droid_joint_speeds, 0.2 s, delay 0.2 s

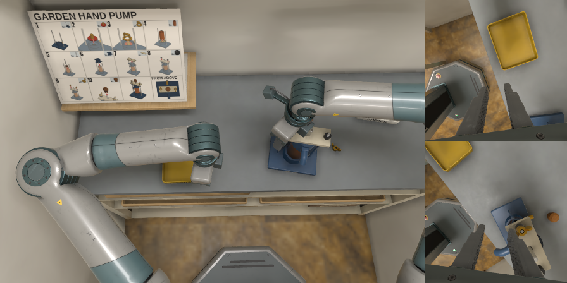R joints 118 22 -105 106 -66 80 34, 533 -45 1048, 0 -1 -100, 71 -70 1, 44. L joints 103 44 -88 130 105 -93 -14, 450 181 1009, 0 0 -100, 98 -18 0, 31. Torso joints 653. Base. Camera 208 165 1916, 35 -1 -94, -2 -100 0

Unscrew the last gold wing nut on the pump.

[-0.10, -0.23, -0.06, -0.61, 0.07, 0.07, 0.15, 0.66, 0.00, 0.00, 0.00, 0.00, 0.00, 0.00, 0.00, 0.76, 0.000, 0.000, 0.000, 0.00]
